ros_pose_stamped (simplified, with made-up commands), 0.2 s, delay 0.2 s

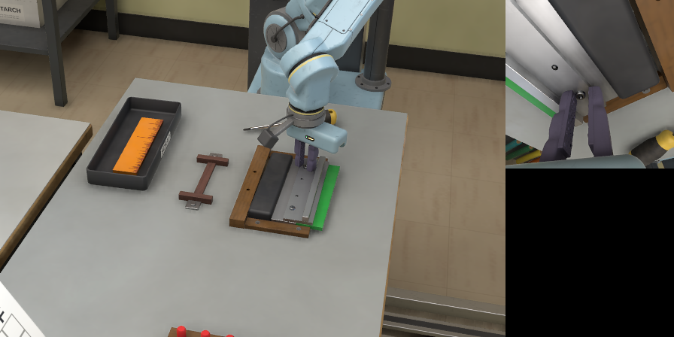R 523 97 31, 0 0 -100, -40 -92 0, 15. Camera 1795 258 903, -80 -16 -57, -21 98 3
pose: {position: {x: 0.5231, y: 0.0967, z: 0.0307}, orientation: {x: 0.979, y: -0.202, z: -0.001, w: 0.002}}
gripper: {position: 0.0145}

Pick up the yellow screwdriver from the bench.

pose: {position: {x: 0.5150, y: 0.0970, z: 0.0612}, orientation: {x: 0.990, y: -0.141, z: -0.001, w: 0.003}}
gripper: {position: 0.0545}
